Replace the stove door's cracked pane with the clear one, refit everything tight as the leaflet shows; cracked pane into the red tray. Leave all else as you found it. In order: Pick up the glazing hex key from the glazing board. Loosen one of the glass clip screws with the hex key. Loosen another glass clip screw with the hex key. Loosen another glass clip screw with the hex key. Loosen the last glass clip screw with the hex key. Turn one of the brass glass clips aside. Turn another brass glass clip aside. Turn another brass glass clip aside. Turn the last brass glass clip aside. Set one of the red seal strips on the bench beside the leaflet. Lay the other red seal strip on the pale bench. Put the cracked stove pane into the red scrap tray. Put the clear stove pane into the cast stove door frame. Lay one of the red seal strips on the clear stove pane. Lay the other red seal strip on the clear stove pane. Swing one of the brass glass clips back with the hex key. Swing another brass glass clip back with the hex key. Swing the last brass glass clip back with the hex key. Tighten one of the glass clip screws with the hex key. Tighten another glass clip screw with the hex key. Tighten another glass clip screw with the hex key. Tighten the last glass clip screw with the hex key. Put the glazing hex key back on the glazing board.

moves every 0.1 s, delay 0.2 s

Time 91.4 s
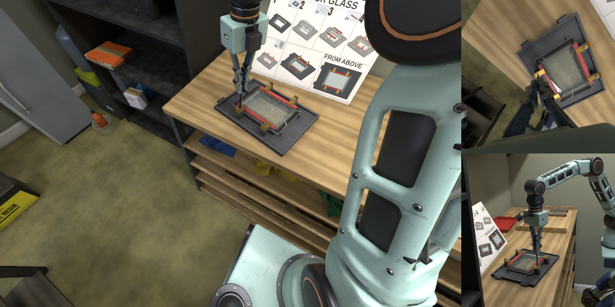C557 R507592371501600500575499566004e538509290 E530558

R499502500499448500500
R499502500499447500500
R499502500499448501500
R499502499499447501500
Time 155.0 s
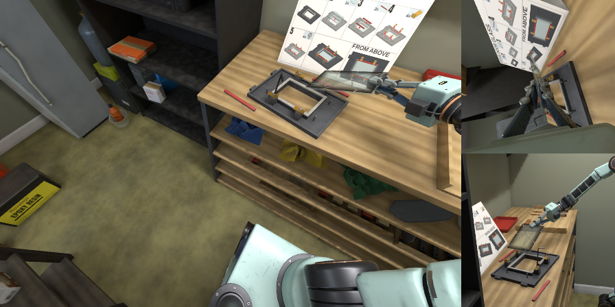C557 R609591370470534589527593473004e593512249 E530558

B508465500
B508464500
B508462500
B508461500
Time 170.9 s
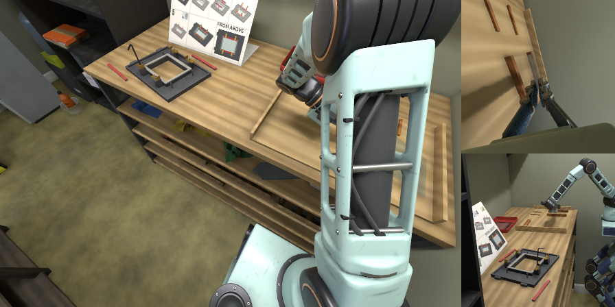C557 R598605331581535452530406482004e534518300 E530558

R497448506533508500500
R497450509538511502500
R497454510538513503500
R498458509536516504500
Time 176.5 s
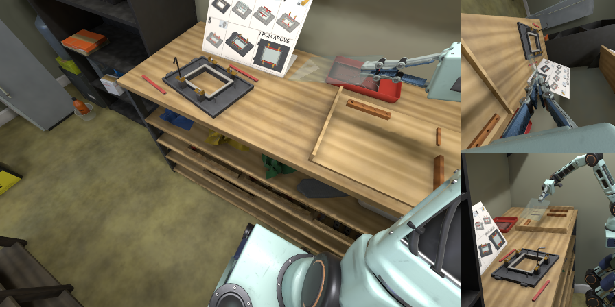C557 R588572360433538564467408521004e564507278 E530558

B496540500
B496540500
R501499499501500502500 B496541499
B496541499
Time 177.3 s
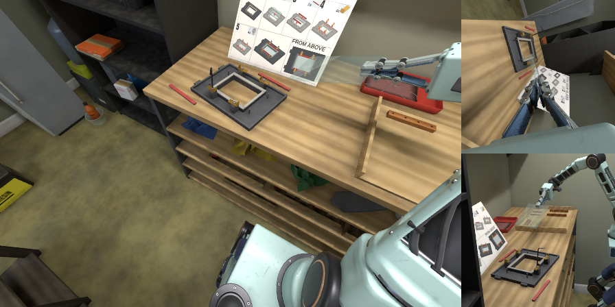C557 R588572360433537564468407521004e564507279 E530558

R500499500 B496539500
B496538499
B496537499
B496536500
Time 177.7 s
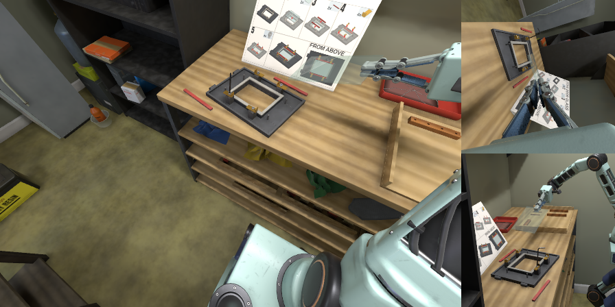C557 R588572360433537564468407521004e564507278 E530558

B496535500
B496534500
B497533500
B497531500
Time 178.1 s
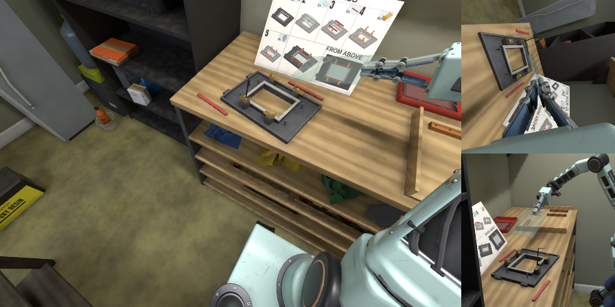C557 R588572360433537564468407521004e564507278 E530558

B497530499
B497528499
B497525500
B498524500
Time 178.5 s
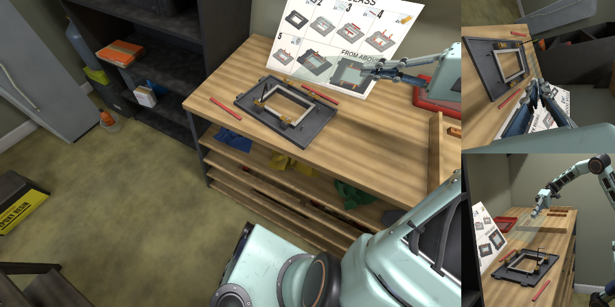C557 R589572360433537564468407521004e565507278 E530558

B498522500
B498521500
B498518500
B498516500
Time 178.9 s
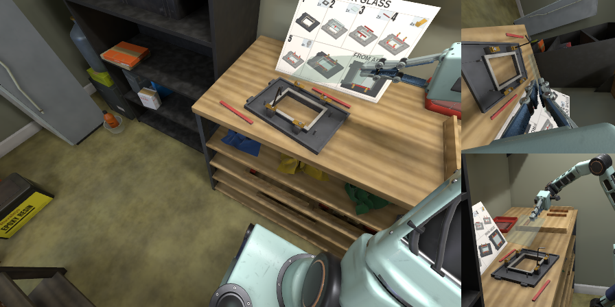C557 R588572360433537564468407521004e565507278 E530558

B499514500
B499512500
B499509500
B499507500
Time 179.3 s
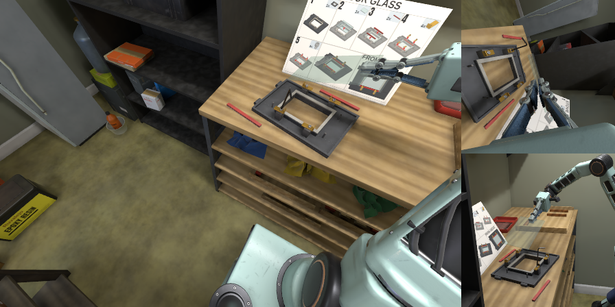C557 R588572360433537564468407521004e566507278 E530558

B499505500
hold
hold
hold
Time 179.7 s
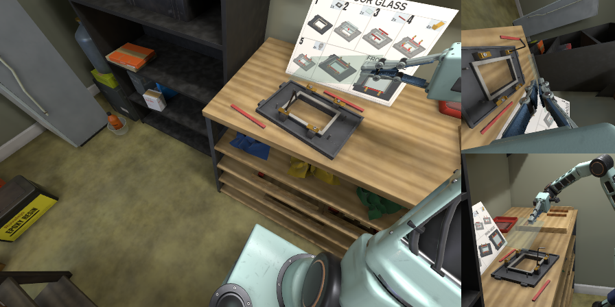C557 R588572360433537564468407521004e566507277 E530558

hold
hold
R499516500
R498533500
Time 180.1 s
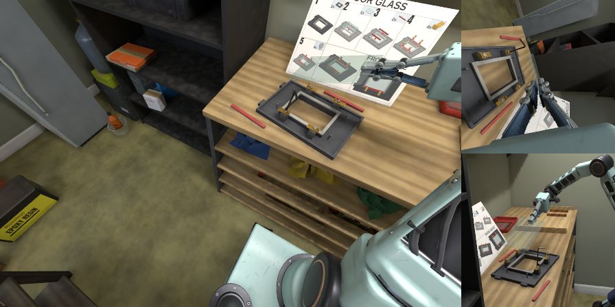C557 R588572360433537564468407521004e566507278 E530558

R497541500
R498536499
R498522499
R499507500
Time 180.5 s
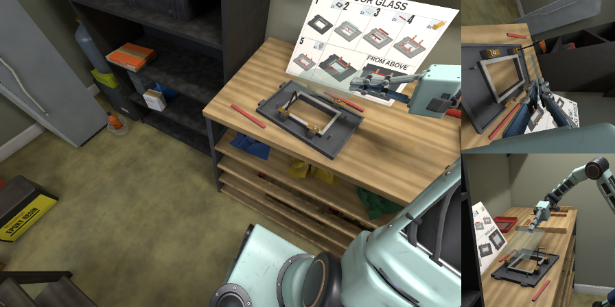C557 R587588360433537564469407520004e570511283 E530558

hold
hold
R498513497
R497526495
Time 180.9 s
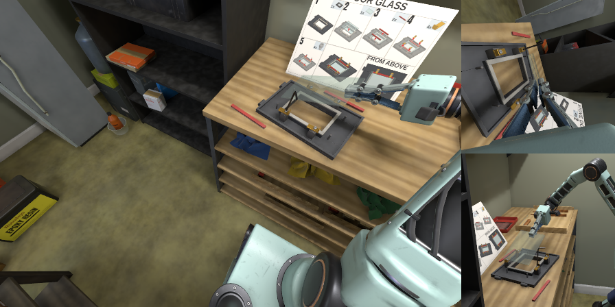C557 R587590360433537564468407521004e570512284 E530558

R498526496
R500516498
R500510499
R500508500
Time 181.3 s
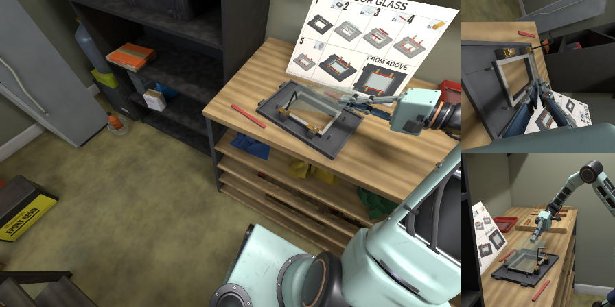C557 R586599358433537564468407520004e573515287 E530558

R498505498
R497502496500500501500
R498503497498501502500
R499504499495502503500
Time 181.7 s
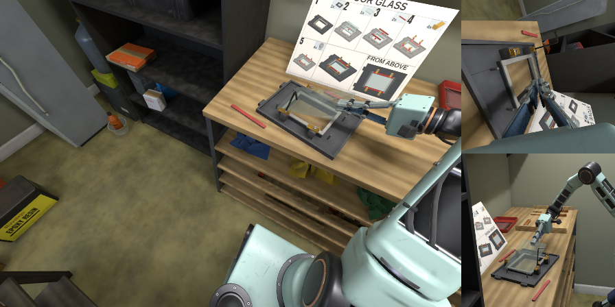C557 R586602358433537564469407521004e574516288 E530558

R500504501496501503500
R501502503498500501510
R501499503
R500496502500500500513
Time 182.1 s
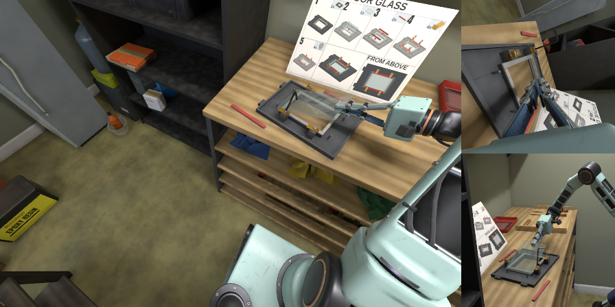C557 R586604358433537564473407526005e574516289 E530558

R500495500
R502496498500500500503
R505494495
R508493493500500500518
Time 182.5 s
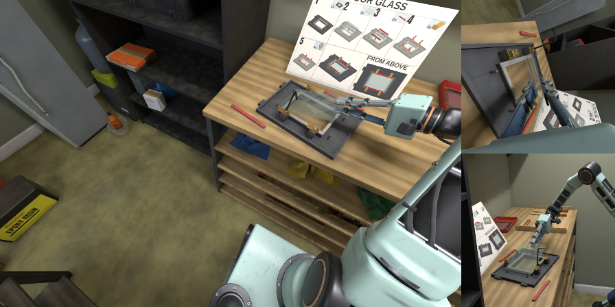C557 R586602358433538564473407526022e574516288 E530558

R507498494
R504505496500500500532e502504505
R502509499
R500510500500500500527
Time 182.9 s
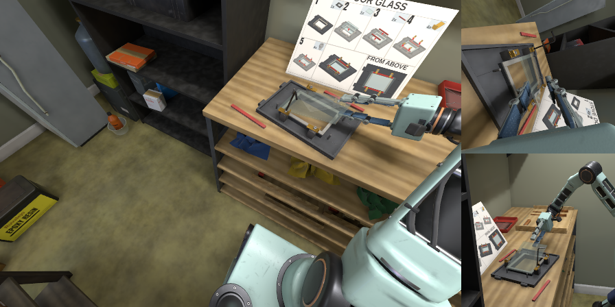C557 R588602356433538564473407526048e575516288 E530558

R498511501
R497510502500500500511
R498507503
R498505502
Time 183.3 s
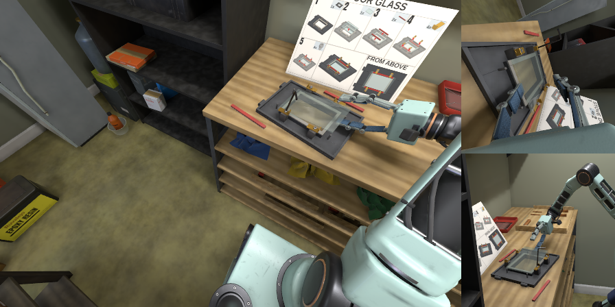C557 R588606357433538564473407526080e576518290 E530558

R498503499
R497502497
R498504498
R499506500
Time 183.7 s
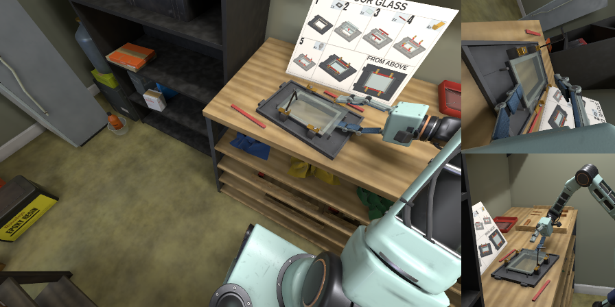C557 R587608357433538564473407526080e576519291 E530558

R501507501
R502506500
R503503498
R505500496
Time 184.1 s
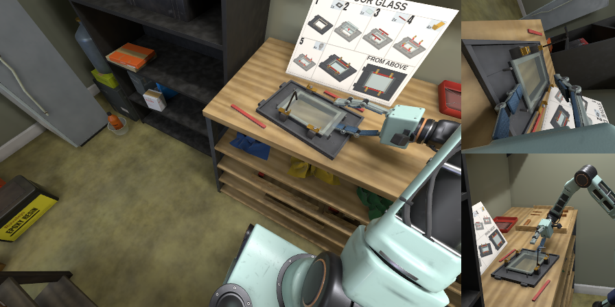C557 R587611357433538564473407526080e577520292 E530558

R508497494
R511492491
R513479488
R514469486
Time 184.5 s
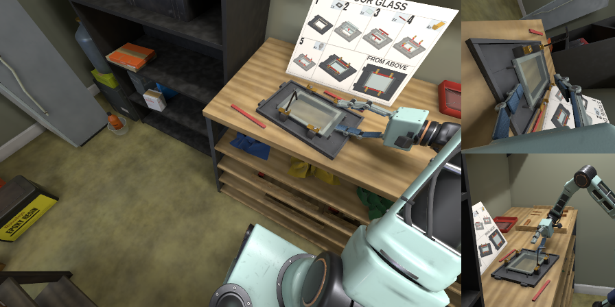C557 R590610354433538564473407526079e578520291 E530558

R509478491
R504492496
hold
hold
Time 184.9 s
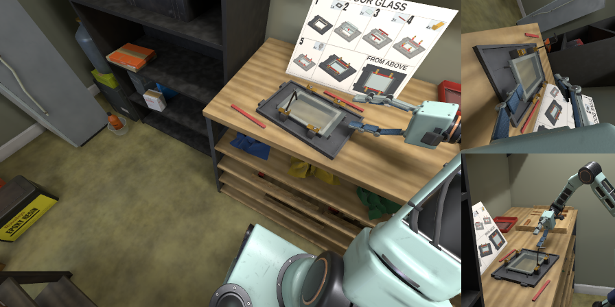C557 R594601350433538564473407526079e578516286 E530558

R499491500
R500481502501499498460
R503477511502494485460
R507479522503489473460
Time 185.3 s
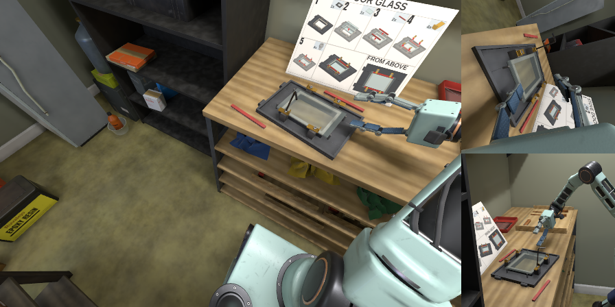C557 R594597351433538564472408525079e576515285 E530558

R508484527503485467460
R509489527503483467472e478495504
R509494527502481468500
R508500527500479470500
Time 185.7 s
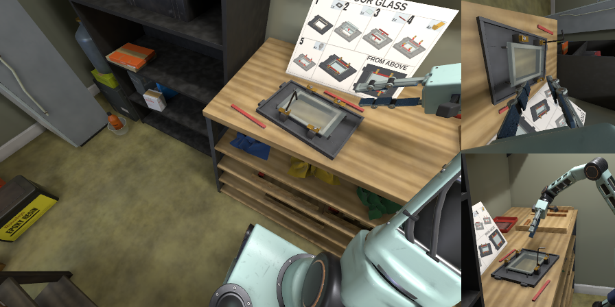C557 R598590361444564553430429511031e567510284 E530558

R509506527499477470500
R509512527498477472500
R509517526496476474500
R509522526494474475500
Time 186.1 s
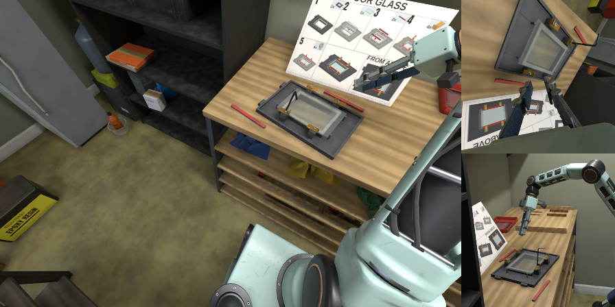C557 R602592373462586535407466484030e563514292 E530558

R509528527493472477500
R509533527492472478500
R509540526490472480500
R508541525489473482500
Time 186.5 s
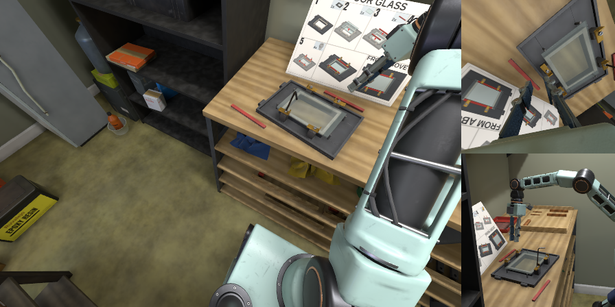C557 R606603384485598513415494448030e561526307 E530558

R506527515492483489500
hold
R501499499
hold
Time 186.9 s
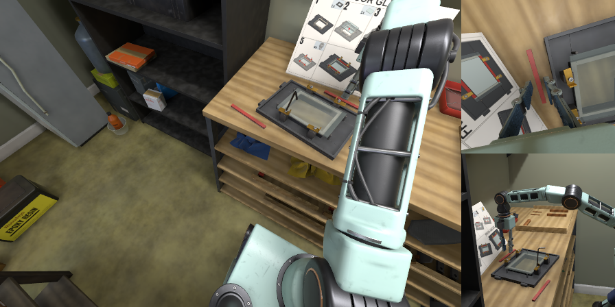C557 R609614391500600499431500427030e561540317 E530558

R499502501
R500507500
R501514500500499500500
R501518500
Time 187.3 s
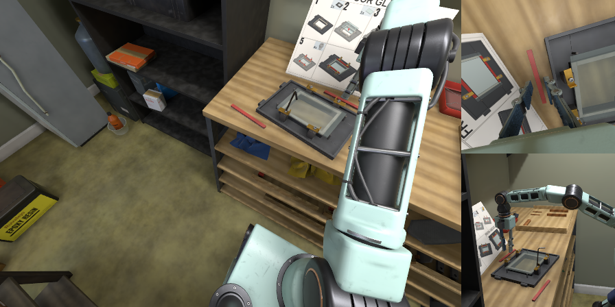C557 R609615391500600500431500428030e561540317 E530558

R501517500
R501510500
hold
hold
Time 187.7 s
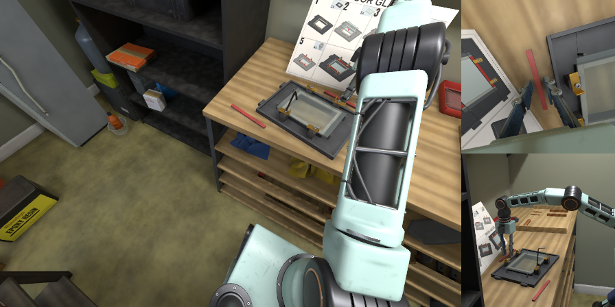C557 R609622391500600500432500427030e561542318 E530558

R500500500500499500470
hold
hold
hold
hold
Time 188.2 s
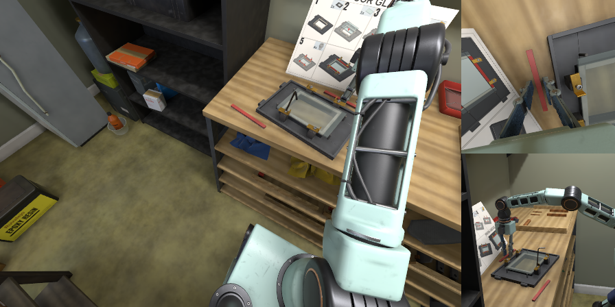C557 R609622391500600500432500426015e561542318 E530558

hold
hold
hold
R500489500
R499476500
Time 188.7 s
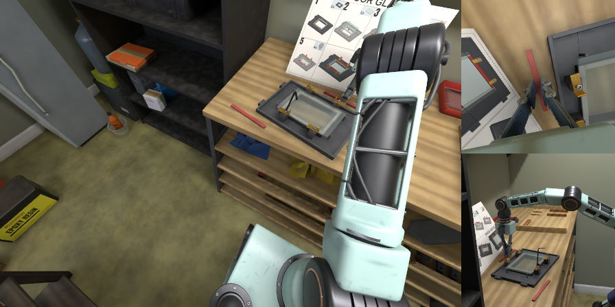C557 R609622391500600500432500426012e561542318 E530558

R494462498
R486457495
R468469490500501501500
R451487485e460467482
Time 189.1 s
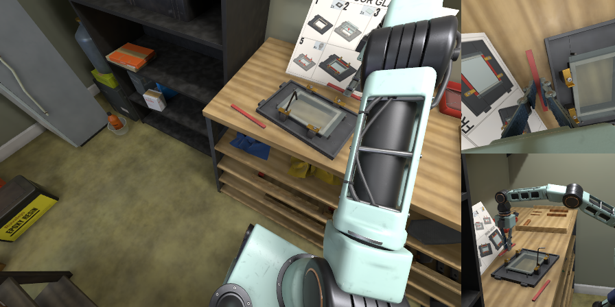C557 R606608390500600500432500426012e560536315 E530558

R442497482
R443499482
R465500488
R487500496
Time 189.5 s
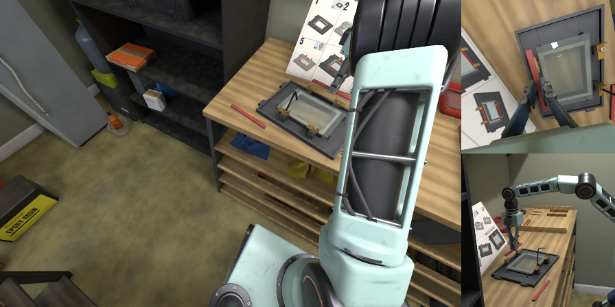C557 R584605383500600501432501427012e543522306 E530558

hold
hold
hold
hold
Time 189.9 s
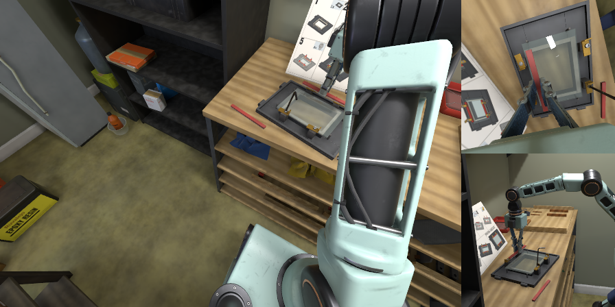C557 R580605382500600500432500427012e541521305 E530558

R503512503
R505523506
R504524505
R501515502
R501507500
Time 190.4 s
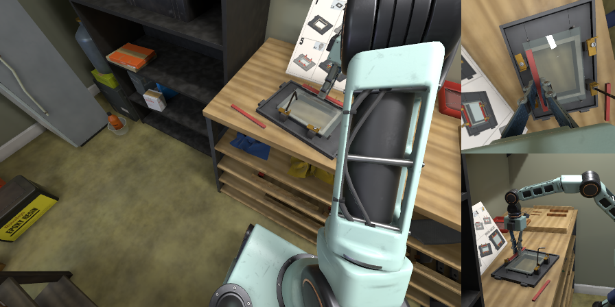C557 R581611384499600499432499427012e542524308 E530558

R501503500
R501501501
R501500501
R501500501
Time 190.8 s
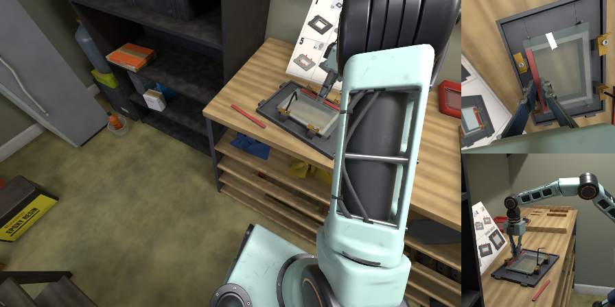C557 R582614384499600500432499427012e542525308 E530558

R501500501500500500512
hold
R500500500
hold
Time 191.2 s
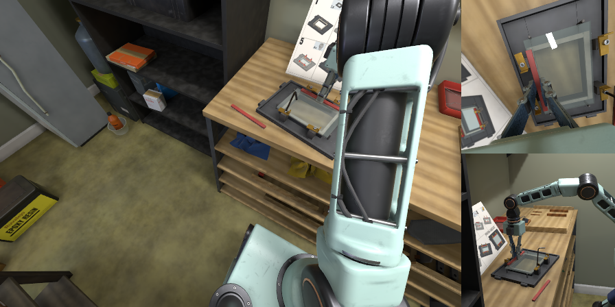C557 R582614385500600500432499427020e542525309 E530558

hold
hold
R500480500
R497461499500500500506
R481458495
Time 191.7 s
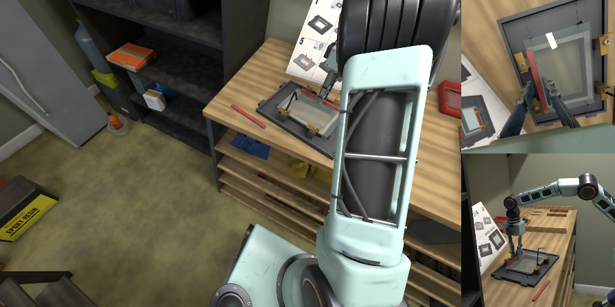C557 R582614384499600499432499427024e542525308 E530558

R462469492
R453476490
R453481489
R455488490
